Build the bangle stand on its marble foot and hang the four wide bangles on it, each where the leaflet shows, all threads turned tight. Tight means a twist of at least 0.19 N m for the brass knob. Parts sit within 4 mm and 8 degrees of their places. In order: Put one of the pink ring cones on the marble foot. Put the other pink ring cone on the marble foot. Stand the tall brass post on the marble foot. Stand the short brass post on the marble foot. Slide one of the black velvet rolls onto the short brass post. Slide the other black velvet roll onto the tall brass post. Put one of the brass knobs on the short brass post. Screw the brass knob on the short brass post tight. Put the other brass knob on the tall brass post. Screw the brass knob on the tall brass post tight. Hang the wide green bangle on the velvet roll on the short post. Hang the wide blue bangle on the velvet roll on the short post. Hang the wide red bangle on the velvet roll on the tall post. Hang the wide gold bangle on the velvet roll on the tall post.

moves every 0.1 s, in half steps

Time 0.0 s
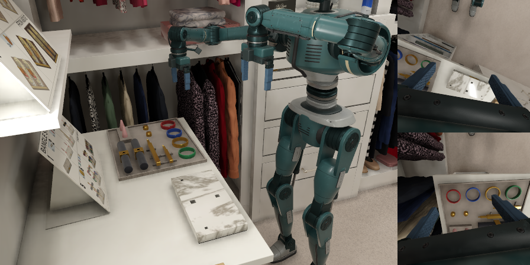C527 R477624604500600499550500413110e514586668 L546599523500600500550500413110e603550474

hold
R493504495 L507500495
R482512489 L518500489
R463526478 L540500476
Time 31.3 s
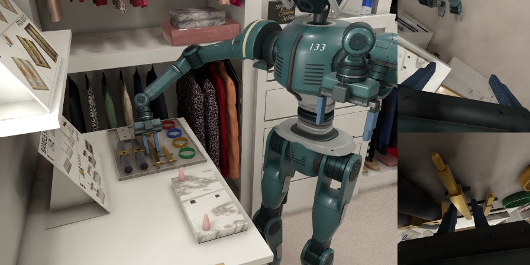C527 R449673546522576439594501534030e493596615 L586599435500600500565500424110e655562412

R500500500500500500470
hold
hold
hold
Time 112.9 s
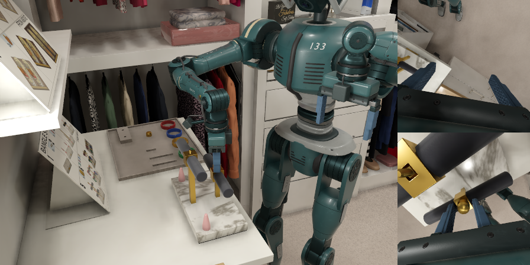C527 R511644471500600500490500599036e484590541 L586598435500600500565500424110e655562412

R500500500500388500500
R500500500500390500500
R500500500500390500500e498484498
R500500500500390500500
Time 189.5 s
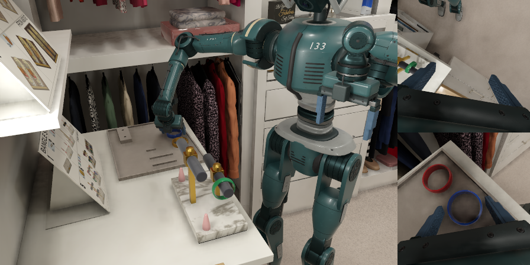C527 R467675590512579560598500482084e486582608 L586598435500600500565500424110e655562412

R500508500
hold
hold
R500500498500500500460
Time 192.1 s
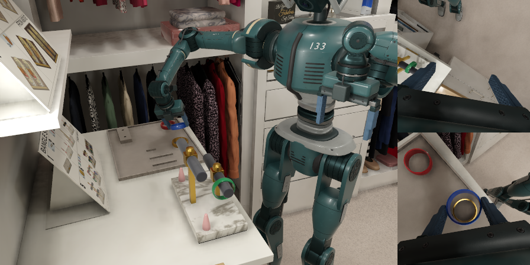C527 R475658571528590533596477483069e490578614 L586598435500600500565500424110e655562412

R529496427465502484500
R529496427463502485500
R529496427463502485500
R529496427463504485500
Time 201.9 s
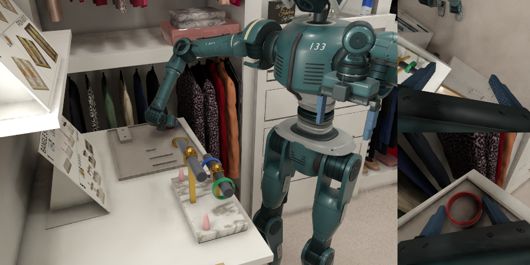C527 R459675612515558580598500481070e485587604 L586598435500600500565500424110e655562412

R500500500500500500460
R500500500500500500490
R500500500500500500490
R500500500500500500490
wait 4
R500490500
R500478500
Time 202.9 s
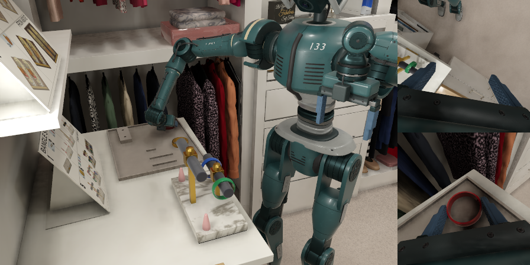C527 R459674612515558580598500481069e485587604 L586598435500600500565500424110e655562412

R500458500
R500444498
R506436489498498500500
R514432477494498499500
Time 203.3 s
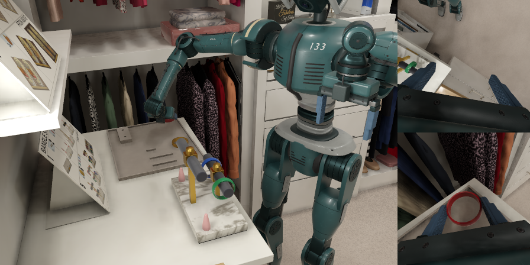C527 R459663611514559580598500482069e488582611 L586598435500600500565500424110e655562412

R527436456488496500500
R539442438484494501500
R547446422482492501500
R550448416480492502500
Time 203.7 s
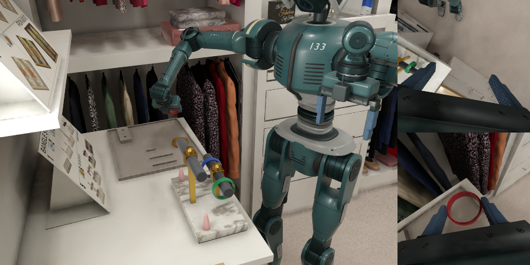C527 R467650599510567573599499487069e492578617 L586598435500600500565500424110e655562412

R553448413480492502500
R553448413480492502500e495484493
R553448413478492502500e489482486
R553448413478492502500
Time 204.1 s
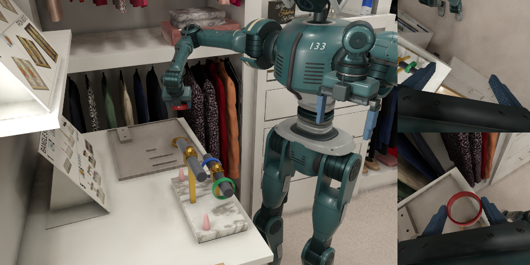C527 R478639581503578562600500494069e491575617 L586598435500600500565500424110e655562412

R553448413480490502500
R551448411480490502500
R548448410480490502500
R546450408478492502500
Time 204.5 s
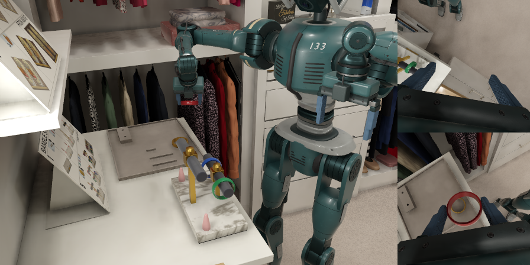C527 R489627562497586550600502502069e486572609 L586598435500600500565500424110e655562412

R545448404478490502500e470464434
R543448405480490502500e472450428
R546448408480490504500e478446425
R550448409480490504500e484448424
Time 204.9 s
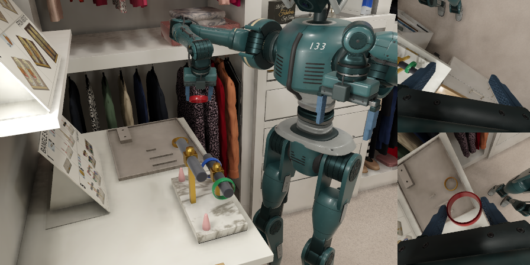C527 R499616543491593536599506509069e481563594 L586598435500600500565500424110e655562412

R555446411478490504500
R559446414478490504500
R560446418478490504500
R560444418478490504500
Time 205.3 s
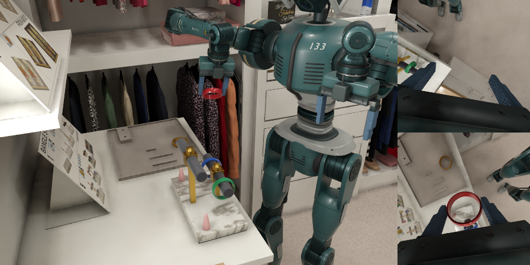C527 R511604525485597521598512516069e480553577 L586598435500600500565500424110e655562412

R560444416480488504500e516446420
R557442412480488504500e524444420
R555444413479490506500
R555444411479490506500
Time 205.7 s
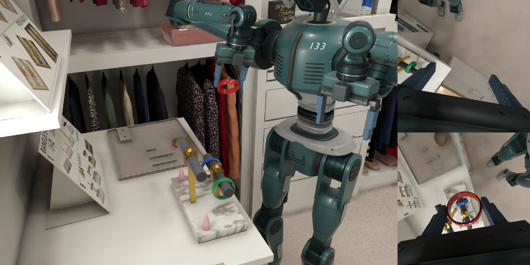C527 R523592507480598505596519521069e485542560 L586598435500600500565500424110e655562412

R553444411479488506500
R551442411479488508500
R551444413481488508500
R551444413481488508500e553460444
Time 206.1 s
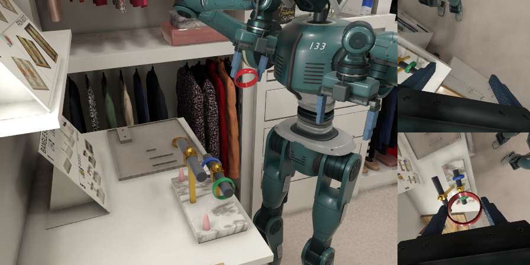C527 R535580488475596489593527526069e494533545 L586598435500600500565500424110e655562412

R543454415479490508500
R532470419479490508500
R507504428479488508500
R479536433479488508500
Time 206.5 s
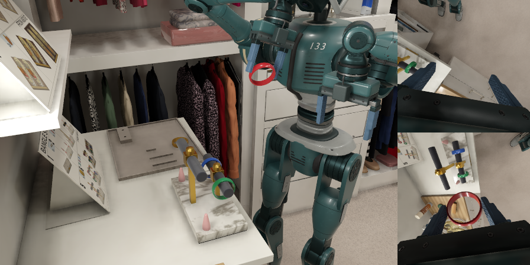C527 R541574471471592473589537529069e502529536 L586598435500600500565500424110e655562412

R459564441479490510500
R447580443481490510500e466554490
R445584445481490510500
R443586445481490510500
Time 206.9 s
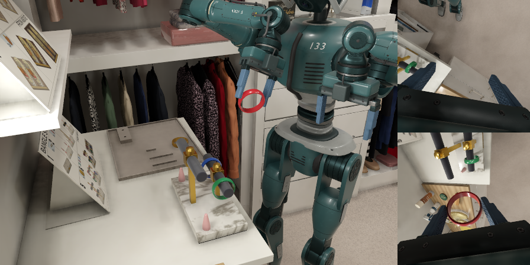C527 R532589458467585459584547529069e496539533 L586598435500600500565500424110e655562412

R444584447479490510500
R444586447479488510500
R444586449481490510500
R442588448482490511500
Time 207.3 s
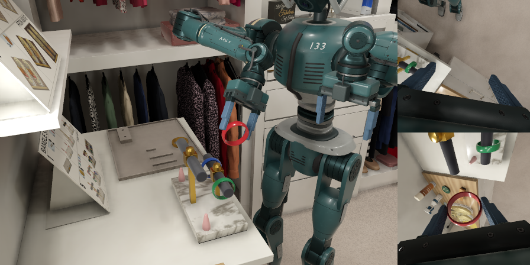C527 R520606446465576445578556528069e491552532 L586598435500600500565500424110e655562412

R444586447480490512500e486560492
R446584449480492512500
R447582453482492511500
R450574462485492509500
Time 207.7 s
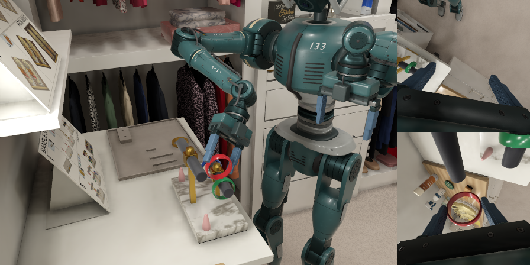C527 R508624434463564433571567524069e489565530 L586598435500600500565500424110e655562412

R458558483489494506500
R466538504491496506500
R479520516
R489508518
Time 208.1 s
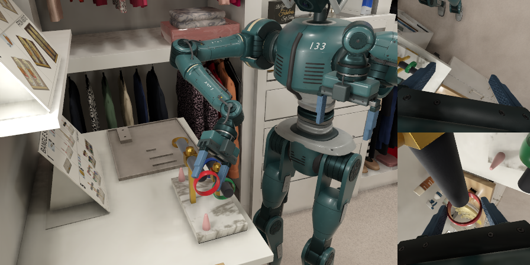C527 R501632433463558427567571522069e486573533 L586598435500600500565500424110e655562412

R496502511
hold
hold
R497500507
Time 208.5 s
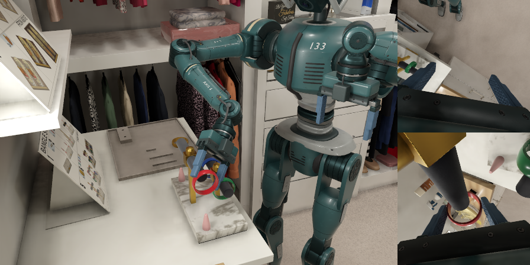C527 R501632434463558427567571522069e486573534 L586598435500600500565500424110e655562412

R494500513
R490500524e491492518
R488502535
R484502546
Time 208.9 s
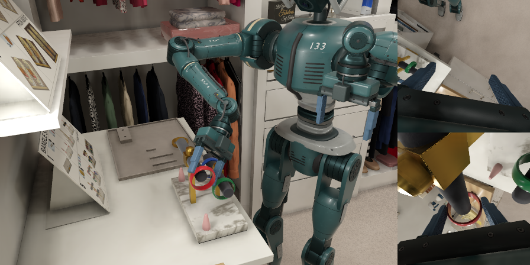C527 R499633440463558427567571522069e484572538 L586598435500600500565500424110e655562412

R483504550
R484506546
R488508537
R492510524
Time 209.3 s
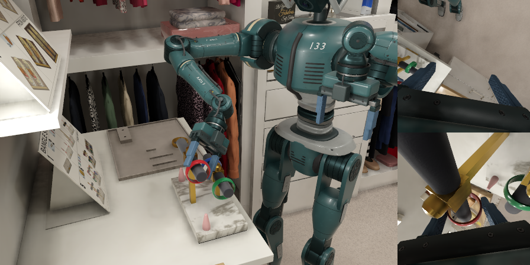C527 R496634449463558427567571522069e480573547 L586598435500600500565500424110e655562412

R494512513
R499510506
R500506502
R500504500
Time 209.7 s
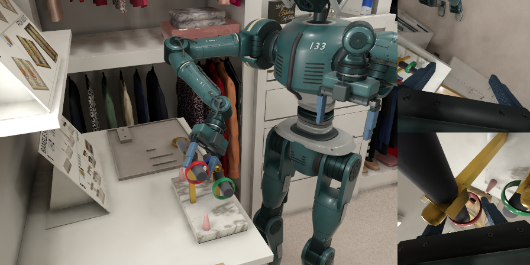C527 R495636451463558427567571522069e479574549 L586598435500600500565500424110e655562412

hold
hold
hold
R500500500500502500513
Re501492494
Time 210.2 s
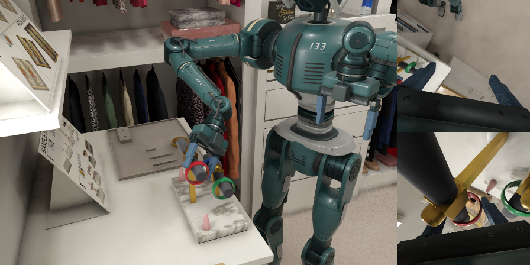C527 R495636451462558428567571521074e480574548 L586598435500600500565500424110e655562412

hold
hold
hold
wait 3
R503494506
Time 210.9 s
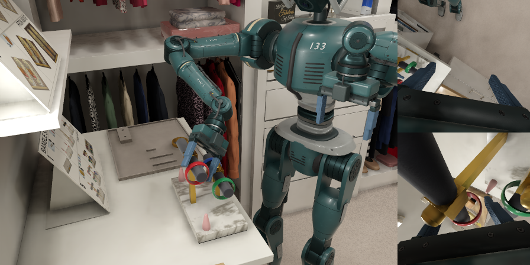C527 R495636451462558428567571521082e480573548 L586598435500600500565500424110e655562412

R506486513
R513476526
R519468537502500500503
R521460547
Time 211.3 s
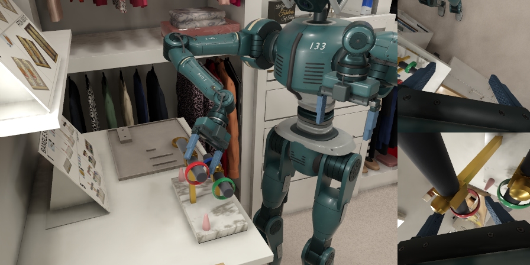C527 R498631456462558428567571522085e479571552 L586598435500600500565500424110e655562412

R520456553504500497500
R513456559509504492500
R502458565514508489500e501448551
R491464571521512484500e504444556
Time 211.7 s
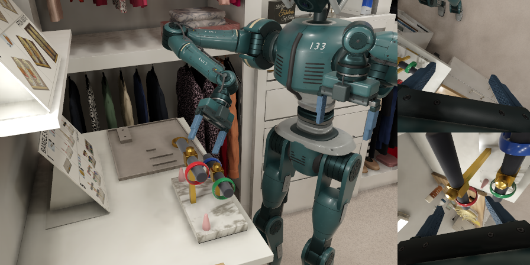C527 R501622468463564432571566524085e478562562 L586598435500600500565500424110e655562412

R482474577527514479500e506450564
R478492579529516478500
R478514581529516478500
R478532581531518478500
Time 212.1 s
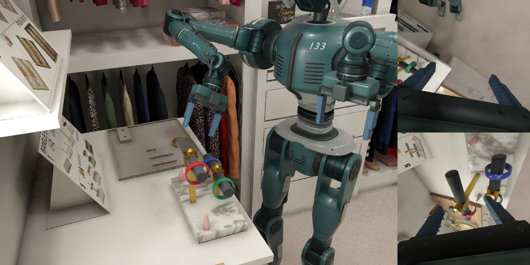C527 R497620485468580450582550527085e479555575 L586598435500600500565500424110e655562412

R479542583531518480500
R477548586531518482500
R477548588531520482500e505510536
R479546585529520482500e504508534
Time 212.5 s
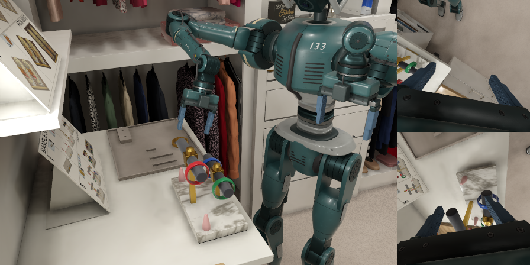C527 R492630503475593474592531524085e479558584 L586598435500600500565500424110e655562412

R481544583530518484500
R479546583532520486500
R479546583532520486500
R479544585532520486500e500530524
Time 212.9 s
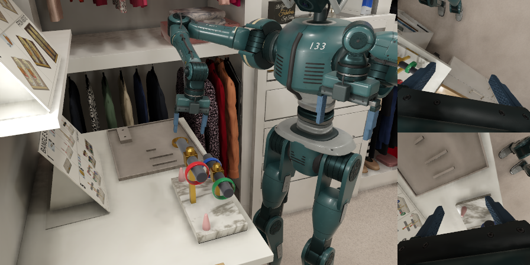C527 R487639521484599499597516516085e480561591 L586598435500600500565500424110e655562412

R481544585532520488500e502532520
R479544585533520490500e502534520
R479542583533520490500e501534518
R481540583533518490500
